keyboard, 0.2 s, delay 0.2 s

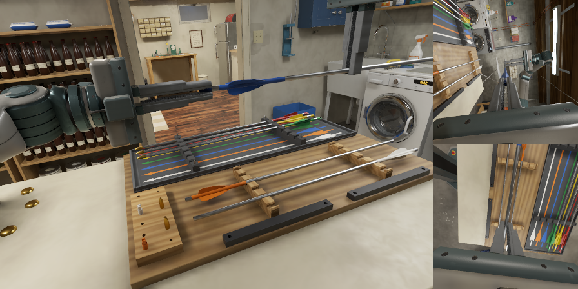R 282 90 539, 1 100 0, -35 0 94, 8. L -29 89 422, 93 0 36, 0 -100 0, 7. Base. Camera 373, -3 42 91, 100 7 0

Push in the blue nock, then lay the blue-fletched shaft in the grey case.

R> x7 L> x7
